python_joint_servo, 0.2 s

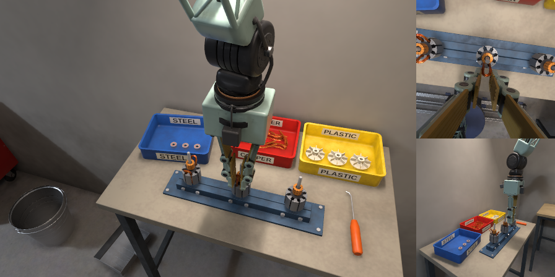R joints 31 39 111 0 30 -13, 648 -367 146, 0 0 -100, -31 -95 0, 17. Torso joints 210. Base. Camera 212 -343 701, 72 6 -69, 3 -100 -6
arm.servo_j([0.537, 0.674, 1.938, 0.003, 0.525, -0.229])
arm.gripper.move(0.017)
torso.move(0.210)
base.move(0.000, 0.000, 0.000)

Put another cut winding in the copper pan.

arm.servo_j([0.536, 0.607, 1.910, 0.002, 0.620, -0.228])
arm.gripper.move(0.000)
